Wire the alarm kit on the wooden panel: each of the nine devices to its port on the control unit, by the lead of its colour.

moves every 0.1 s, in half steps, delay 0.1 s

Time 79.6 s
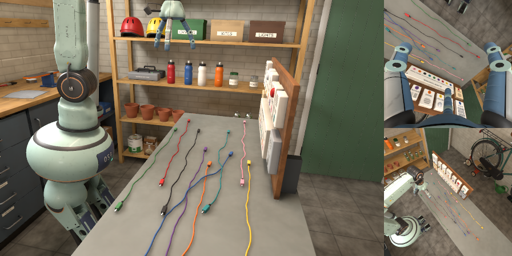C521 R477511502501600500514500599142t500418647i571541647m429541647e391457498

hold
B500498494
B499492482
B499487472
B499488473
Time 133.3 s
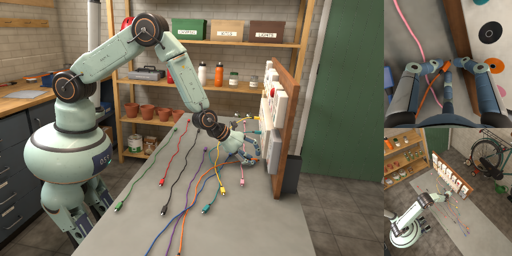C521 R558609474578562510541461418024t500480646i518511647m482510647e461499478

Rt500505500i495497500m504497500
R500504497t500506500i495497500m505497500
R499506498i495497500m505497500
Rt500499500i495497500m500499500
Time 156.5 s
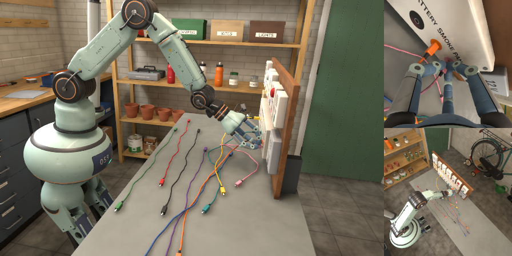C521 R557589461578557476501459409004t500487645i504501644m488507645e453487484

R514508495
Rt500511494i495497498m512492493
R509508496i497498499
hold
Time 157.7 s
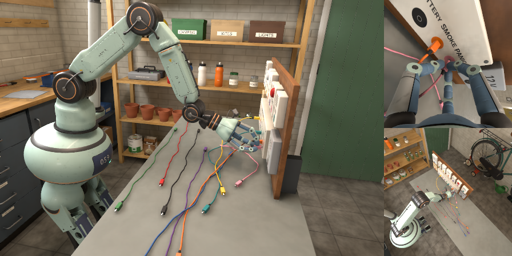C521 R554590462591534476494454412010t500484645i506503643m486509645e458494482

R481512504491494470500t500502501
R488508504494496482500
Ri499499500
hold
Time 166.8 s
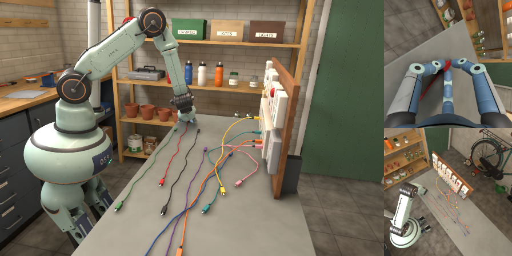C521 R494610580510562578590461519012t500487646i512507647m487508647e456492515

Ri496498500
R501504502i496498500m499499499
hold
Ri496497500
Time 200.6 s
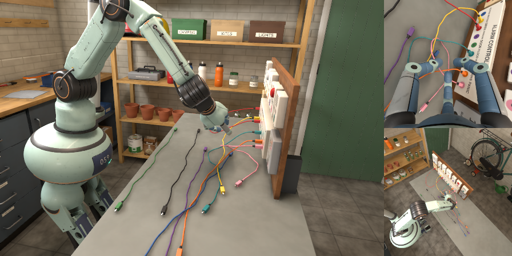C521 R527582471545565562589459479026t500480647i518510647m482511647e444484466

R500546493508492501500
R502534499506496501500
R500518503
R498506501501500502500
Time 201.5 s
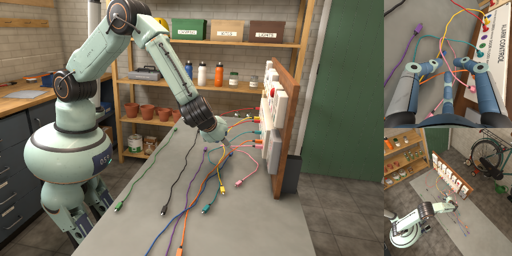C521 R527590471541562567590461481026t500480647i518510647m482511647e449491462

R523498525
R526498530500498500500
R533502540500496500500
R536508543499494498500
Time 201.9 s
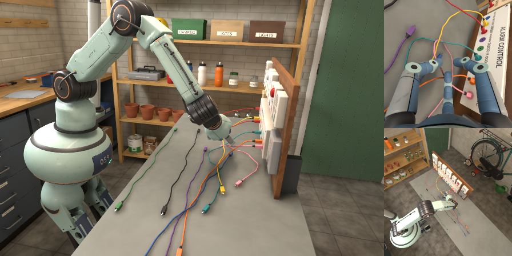C521 R532589477540562568590461482026t500480647i518510647m482511647e452492465

R531530537500494500500
R519552523500494500500
R510562510502494499500
R503560505502496499500
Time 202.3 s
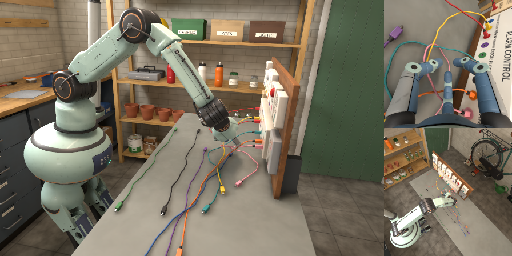C521 R538597484536562569591461487026t500480647i518510647m482511647e458500465

R501548502499498498500
R498540501499498498500m500499500
R498530501
R500522500
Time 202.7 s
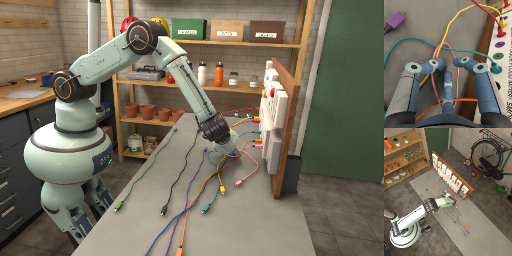C521 R538607484535562570591460489025t500480647i518510647m482511647e462506464

R500510500m500499500
Rm500498500
hold
Rt500498501
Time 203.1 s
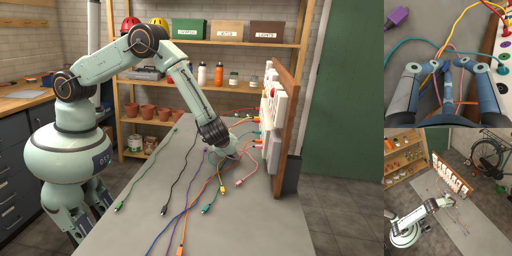C521 R538609484535562570591460489024t500481646i518510647m483510647e462507464

hold
Rt500497501
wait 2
R502506499t500504501i495497500m504497500
hold
R502508499t500504500i495497500m504497500
R504508499t500505500i495497500m505497500
Rt500505500i495497500m505497500
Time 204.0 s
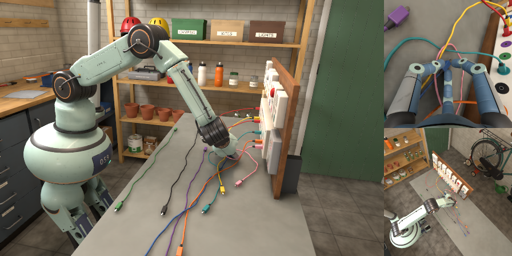C521 R538609484535562570591460489015t500485646i513508647m487508647e462507464

R503508500t500499500i495497499m500500499
Ri495497500m499499499
Ri495497500
Ri496497500
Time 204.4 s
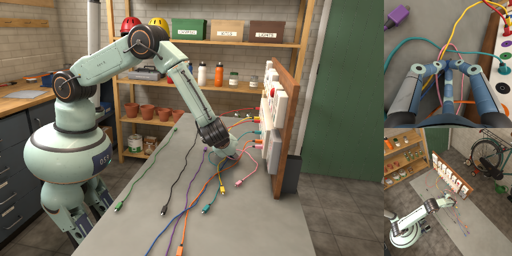C521 R538610484535562570591460489009t500487646i508505647m487509647e462508464

Ri495497499
Ri495497499
Rt500499501i497499499m502497499
Rt500502499i494497496m506495497
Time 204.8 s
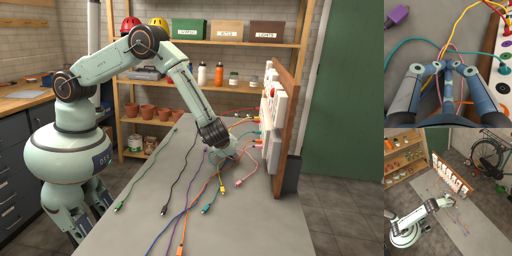C521 R538610484535562570591460489007t500487645i505502647m487509647e462508464

Rt500506498i490494493m510493495
Rt500507497i488493492m511492494
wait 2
R503490500
R503474500498500497500
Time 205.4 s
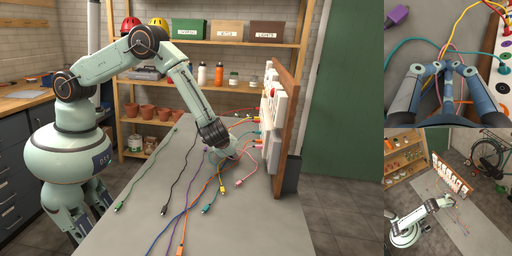C521 R538609484535562570591460489004t500487645i503501646m489508646e462507464

R503452500497500495500
R500436500497500492500
R499426506495506493500
R502420516492512496500
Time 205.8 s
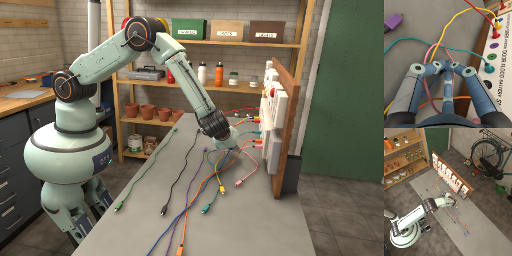C521 R538598484539562569589456489002t500487646i501500645m489507646e457497467

R504430544490520503500
R510448569489528508500
R512466582490532510500
R512476582493532510500
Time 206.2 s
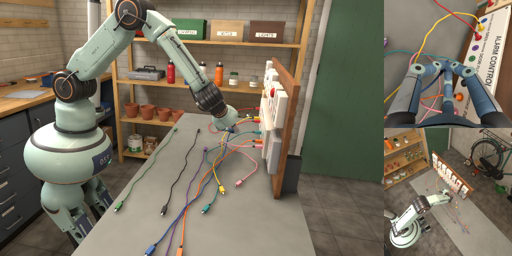C521 R540585495548568556587457477002t500487646i501500645m489507646e448483479

R512484580494534509500
R512488580495536506500
R511490578493536505500
R510492576495536503500
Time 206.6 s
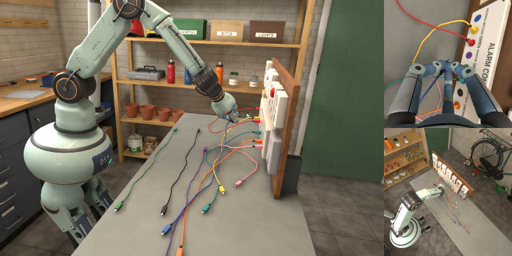C521 R543582512556573539581461456002t500487646i501500645m489507646e443477492

R510496574497536502500
R513496574497536500500
R513496574499534498500
R513498574500536497500
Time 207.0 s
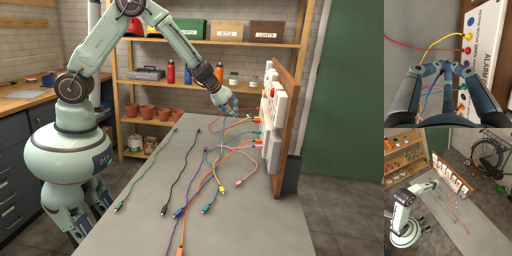C521 R545580528564574521567461437002t500487646i501500645m489507646e443477503

R516498572501536494500
R522498573501536492500
R525502570502534489500
R530508567504534488500
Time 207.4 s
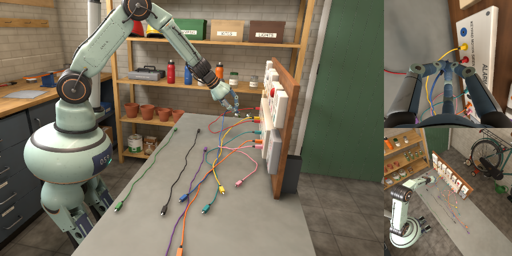C521 R549580544570571504546460421002t500487646i501500645m489507646e446481515

R537514559505534487500
R544520545505532487500
R546526524505530489500
R546530506503526490500
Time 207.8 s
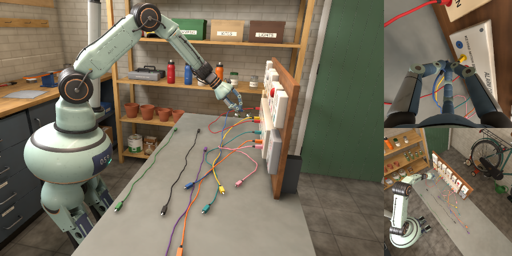C521 R558584555575565488521460411002t500487646i501500645m489507646e453493527

R538526495501518492500
R528520495501508494500
R515508497
hold
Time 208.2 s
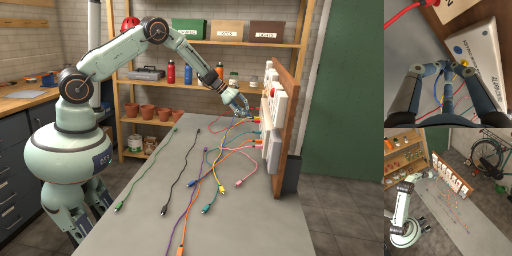C521 R565589554576562481509461408002t500487646i501500645m489507646e457500529

hold
hold
hold
R508498497499502496500
R517496496499504491500
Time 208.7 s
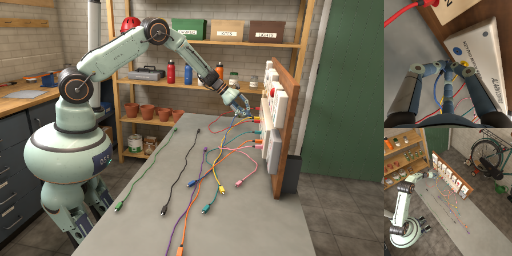C521 R566588554577561481509461409002t500487646i501500645m489507646e457501529

R522498497498506487500
R522498497498506487500
R520498498497504490500
R518498497498502494500
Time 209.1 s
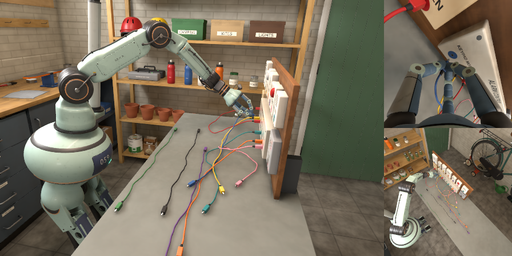C521 R570588553581554477501459409002t500487646i501500645m489508646e459505531

R512500496498502497500
R510500497
R507500500
R506500498i493496495m510492494
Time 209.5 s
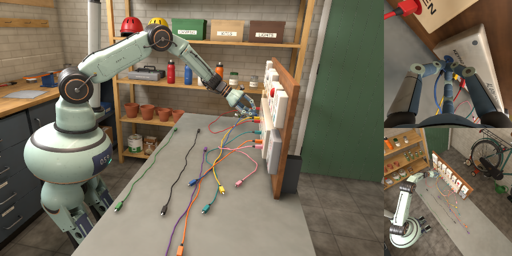C521 R573587552582552475499458409002t500487646i500500645m489508646e460507531

hold
hold
hold
R506502501
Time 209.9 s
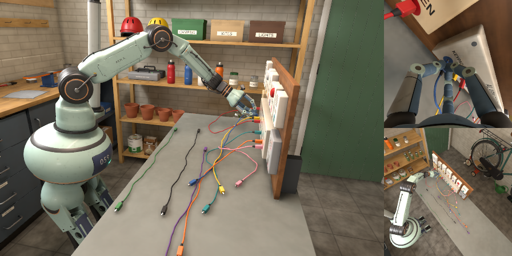C521 R573587552582552475499458409002t500487646i500500644m489507646e461507531

R510504500
R512506499
R512506496t500508496i495496496
Ri493496496
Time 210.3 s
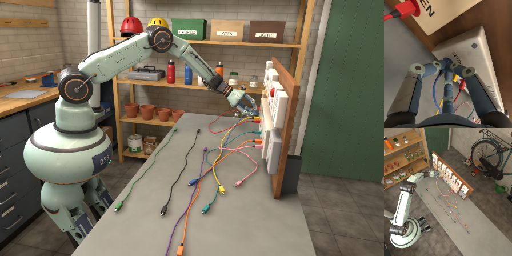C521 R575588552582552475499458409002t500487646i499499644m489507646e461508531

hold
hold
R504504499
R506504498t500507497
R507504500
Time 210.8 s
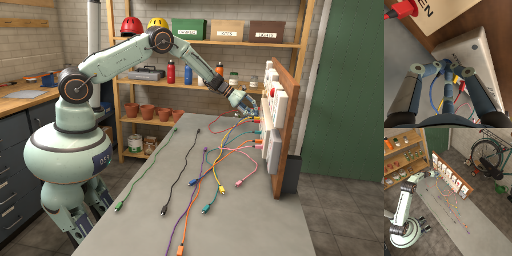C521 R575588552582552475499458409001t500488645i499499644m490507646e462509531

R507504500
R506504498
hold
hold
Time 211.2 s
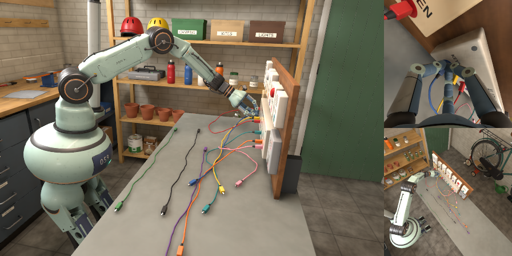C521 R576588552582552475499458409001t500488645i499499644m490507646e462509531

R504504499m509493495
R506506498
R509506499
Rt500506498i494497496m508493496
Rt500504498i496498497m506494496
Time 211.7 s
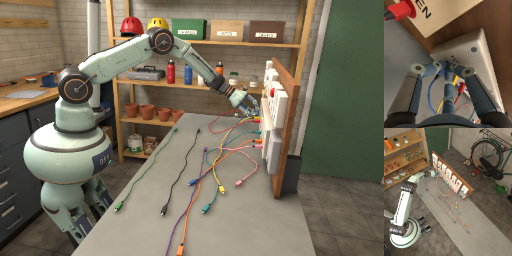C521 R577588552582552475499458409001t500488645i499499644m491508646e462510531

hold
Rt500505498i495497497m507493496
Rt500506497i494496496m508493495
Rt500507497
R502506499498498494500t500504498i499500498m505495497
R497508500497498485500t500498500i509505501m498498500
R488510501495496479500t500495501i515509502m493501501
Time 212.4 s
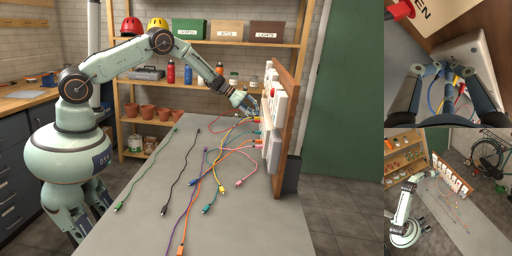C521 R577588552584549475499457410001t500487645i500500644m491508645e462510531

R481512504492494474500t500494501i515509503
R473512504492494471500t500495501m493501501
R470512506492494471500t500498501
R472514505492494471500m499500500
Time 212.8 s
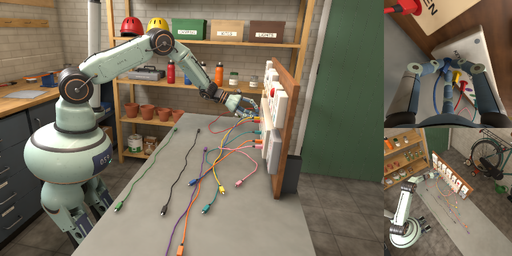C521 R572590552592531477493453412020t500481647i515508647m484509646e462511533

R478512503494496475500t500501500
R487508502496498483500
hold
R500502500
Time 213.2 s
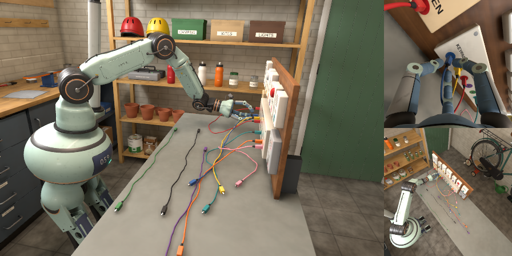C521 R569591553596516478488451414021t500482647i516509647m484509646e463515535

hold
hold
hold
R500504500t500505500i495497500m504498500
R499508498
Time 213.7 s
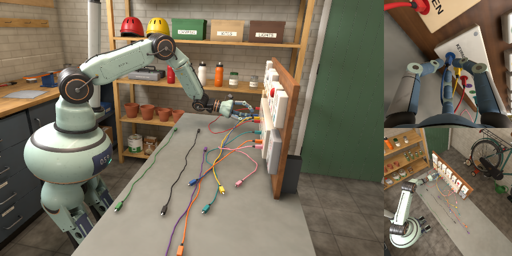C521 R569591553596515478488451414021t500482647i516509647m484509646e463516535

Rt500505500m504498500
R500504500t500505500i495497500m504497500
Rt500505500i495497500m504497500
R500502500t500505500i495497500m504497500
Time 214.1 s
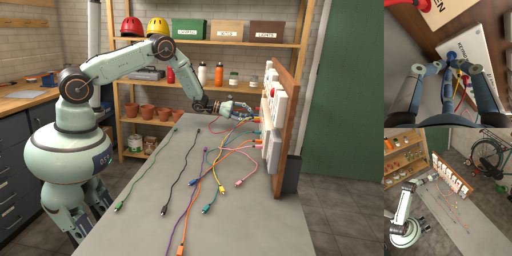C521 R569593553596516478488451414008t500488647i511506647m489507647e463516535

Rt500505500i494497499m505497500
Rt500501499i498499499m505497500
Rt500503499i496498498m502499499
Rt500513493i484490490m514492491
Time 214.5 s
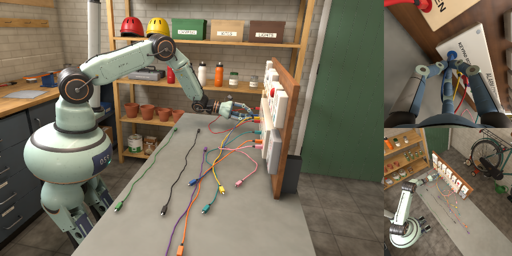C521 R568593553596515478488451414004t500490648i509505648m492505648e463516535

Rt500523487i472484480m525486481
Rt500528481i465480469m532482471
hold
hold
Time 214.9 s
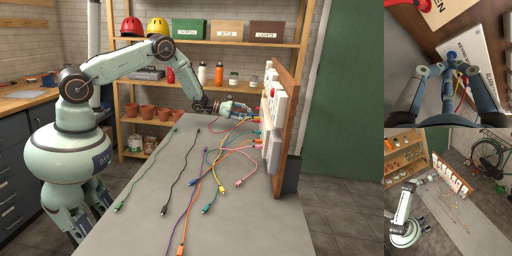C521 R568592553596515478488451414001t500493647i508505648m493505647e463516535

R504504499m531481472
R507502500
R512502499
R513504498
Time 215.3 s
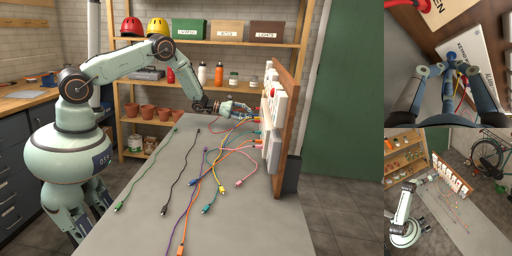C521 R569592553596515478488451414001t500493646i508506648m493505647e463516535

R515506497
R519506496
R521506495
R523506494
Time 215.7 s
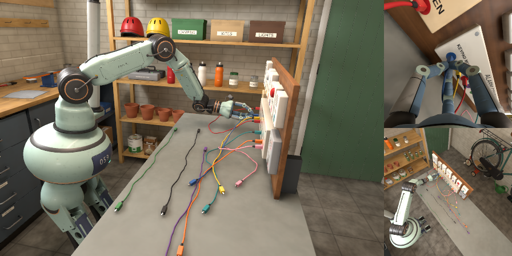C521 R570592553596514478487451414001t500493646i508506647m493505647e464517535

hold
hold
hold
R514508495t500522485i470481474m528483476
R509508496t500509492i485490487m514491488
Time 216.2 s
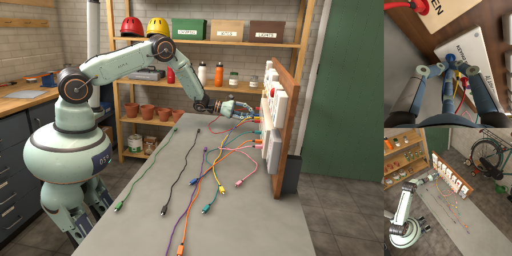C521 R570592553596514478487451414001t500493646i507506647m493505647e464517535

R505508497t500492499i503500497m496501498
R502508499t500487500i510505499m489505500
R496502501t500486501i511506500m488507501
R488494504t500491502i511506502m489506502
